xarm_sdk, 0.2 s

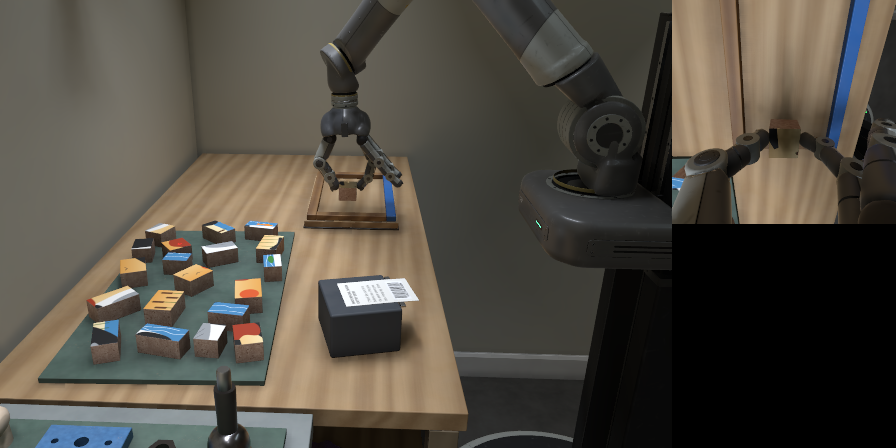R 499 -304 98, -5 0 -100, -100 -1 5, 38, tips 0 -31 176, 30 116 164, 0 30 178, -30 115 165. Base. Camera 457 1046 527, 5 -93 -37, -100 -5 0
arm.set_servo_cartesian([499.1, -303.6, 98.0, 177.3, -0.1, -89.6])
arm.set_gripper_position(213)
arm.move_thumb(0.0, -31.2, 175.7)
arm.move_index(30.3, 116.3, 164.2)
arm.move_middle(0.0, 30.2, 178.0)
arm.move_ring(-30.3, 115.0, 165.1)
base.move(0.0, 0.0, 0.0)

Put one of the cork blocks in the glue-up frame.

arm.set_servo_cartesian([501.2, -303.3, 92.9, 177.3, 0.4, -90.1])
arm.set_gripper_position(131)
arm.move_thumb(0.0, -29.0, 175.3)
arm.move_index(30.3, 119.9, 160.4)
arm.move_middle(0.0, 27.4, 176.9)
arm.move_ring(-30.3, 120.0, 160.5)
